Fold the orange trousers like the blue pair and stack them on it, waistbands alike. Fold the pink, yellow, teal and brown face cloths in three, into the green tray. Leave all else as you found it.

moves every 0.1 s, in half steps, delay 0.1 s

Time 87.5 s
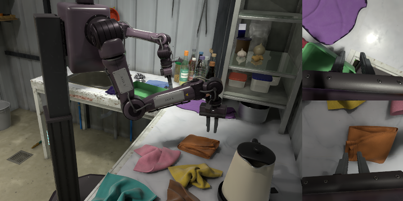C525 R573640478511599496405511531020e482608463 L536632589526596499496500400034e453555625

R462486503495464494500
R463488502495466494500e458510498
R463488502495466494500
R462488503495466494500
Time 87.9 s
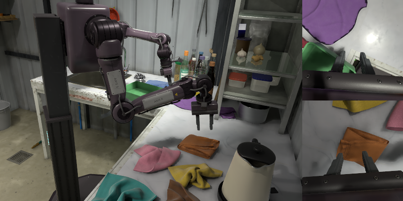C525 R565638479517598496402517503045e471610462 L536632589526596499496500400034e453555625

R463488502495466494500
R463488502495466494500
R462488503495466494500
R464488505494464495500
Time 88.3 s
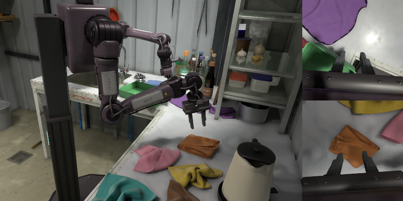C525 R557635479523597497405522477045e461611461 L536632589526596499496500400034e453555625

R465486503494464495500
R466488501492466494500
R467490500491466493500
R468490498489464494500
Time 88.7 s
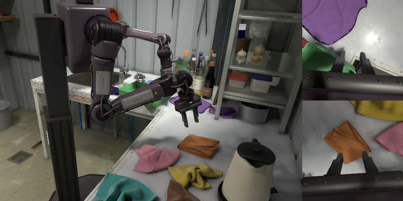C525 R550633480529596498417524450045e451611460 L536632589526596499496500400034e453555625

R470488500488464493500
R470488500488466493500
R470490500489466494500
R470490500489466494500
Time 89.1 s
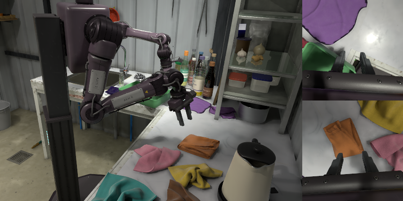C525 R543630479534594498435522428045e442609458 L536632589526596499496500400034e453555625

R470488500489464491500
R470488500489464491500
R470490500489466494500
R470490500488466493500
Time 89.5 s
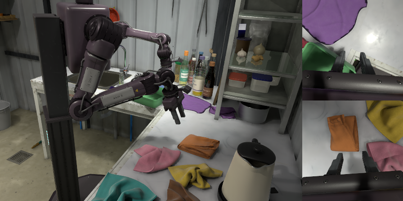C525 R537628479540592500458518411045e432606458 L536632589526596499496500400034e453555625

R472490501489468494500
R483492499494480495500
R493496499498494499500
R498500499
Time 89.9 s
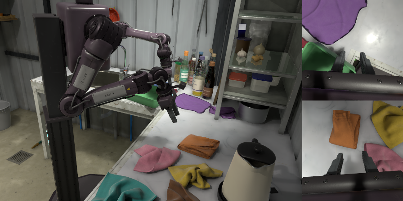C525 R533627479542591502473514405045e425603458 L536632589526596499496500400034e453555625

hold
hold
hold
L497498500
L496498502
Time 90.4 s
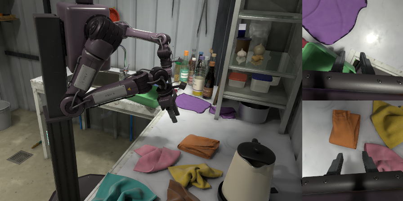C525 R533627479542591502473514405045e426603459 L536632589526596499496500400034e453555625

L495498504 B500500498
L495498504500498500500 B500500497
L495498504 B500500497
L495500506 B500500496
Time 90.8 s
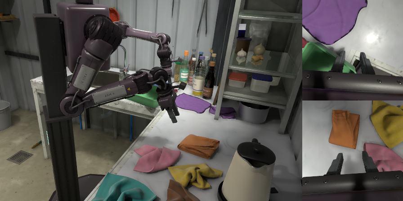C525 R533627479542591501472514405045e425603459 L536632589526596499496500400034e453555625

L493500509500498500500 B500500495
L490498510500496500500 B500500494
L490498510 B500500493
L490498513500498500500 B500500492
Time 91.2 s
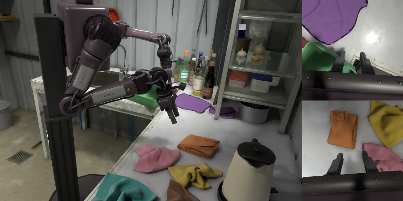C525 R533627477542591501471514405045e424603459 L535632590526596499496500400034e454555626

L489498514500496500500 B500500492
L489498514500496500500 B500500491
L488498516500496500500 B500500490
L487498517500496500500 B500500489
